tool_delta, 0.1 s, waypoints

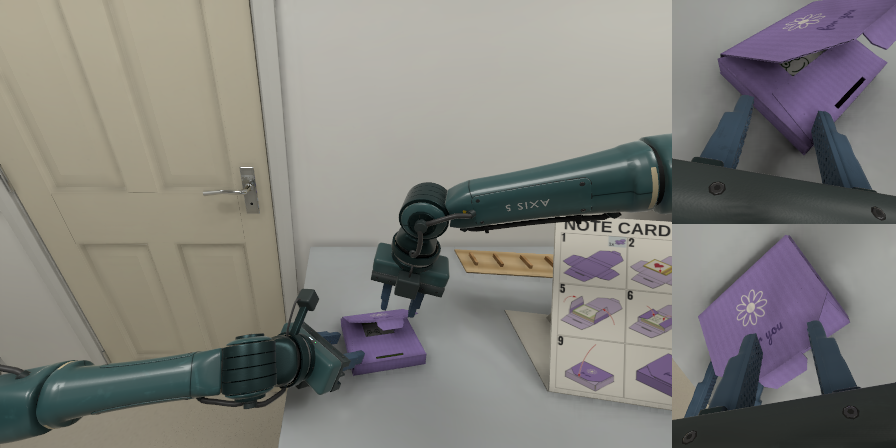R 113 349 369, -3 98 19, 96 9 -28, 38. L 17 419 336, 59 57 58, 71 -2 -70, 48. Base. Camera 459, 0 45 90, 100 0 0

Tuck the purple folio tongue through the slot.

R470504516496495565500 L496500502501499500499 B500500500
